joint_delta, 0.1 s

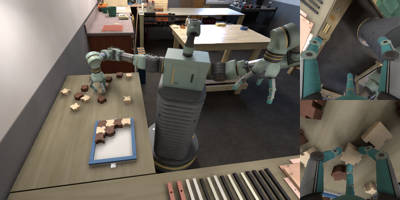R joints 102 117 -85 121 -137 135 22, 174 -565 32, 0 0 -100, -37 93 0, 47, tips 0 -31 146, 28 16 146, -28 16 146. L joints 151 57 -108 109 -104 145 -92, 317 310 291, 0 0 -100, 0 -100 0, 142, tips 0 82 147, 71 -41 147, -71 -41 147. Torso joints 251. Base. Camera 982 -50 703, -75 -14 -64, -21 98 3

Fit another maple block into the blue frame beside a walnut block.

R498500504500500502498485t500511497i486492495m514492495 B500500500
